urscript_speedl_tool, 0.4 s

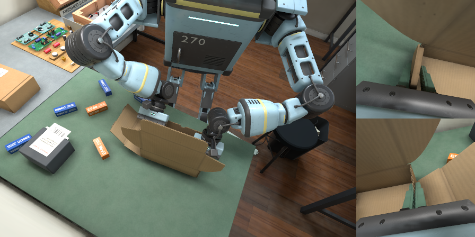R -40 727 395, -25 57 -78, -95 1 31, 2. L 166 753 315, -17 90 -41, -94 -3 34, 22. Base. Camera 777, 10 82 57, 99 -12 0

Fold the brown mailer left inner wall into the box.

speedl(in_tool([0.000, 0.000, 0.000, 0.00, 0.00, 0.00]), a=5) # right
rq_move(255) # right
speedl(in_tool([0.028, 0.015, -0.058, 0.00, 0.00, 0.01]), a=5) # left
rq_move(171) # left
set_base([0.000, 0.000, 0.000])
